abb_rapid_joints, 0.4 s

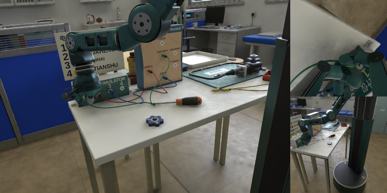R joints 22 30 56 7 -97 35, 530 -209 28, 24 -38 -89, 48 -75 45, 16, tips 0 30 106, 9 5 137, -8 5 137. Torso joints 759. Base. Camera 231 481 348, 11 -92 -39, -99 -8 -7
MoveAbsJ [22.1,30.4,56.0,7.5,-97.2,35.4], vmax, fine, tool0;
g_MoveTo 16.0;
Set_thumb [0.0,29.5,106.2];
Set_index [8.5,4.9,136.7];
Set_middle [-8.2,4.7,136.5];
Set_torso [759.0];
Set_base [0.0,0.0,0.0];

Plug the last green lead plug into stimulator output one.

MoveAbsJ [23.1,32.2,52.5,7.3,-95.3,33.7], vmax, fine, tool0;
g_MoveTo 1.0;
Set_thumb [0.0,29.4,106.3];
Set_index [-1.8,-0.7,129.4];
Set_middle [2.5,-1.1,128.2];
